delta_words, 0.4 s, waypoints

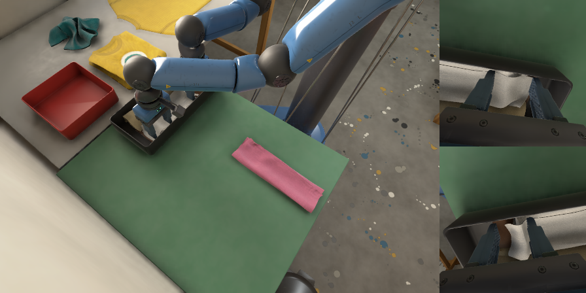R -72 652 555, 0 100 -1, -60 -1 -80, 45. L -175 652 414, 0 100 0, -60 0 -80, 57. Base. Camera 1503, 1 88 47, 100 -1 0

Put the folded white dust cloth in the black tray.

R left 6 up 24 near 1 tipnear 3 tipleft 2 open 5 L left 2 up 25 away 6 tipaway 0 close 2 B500500500
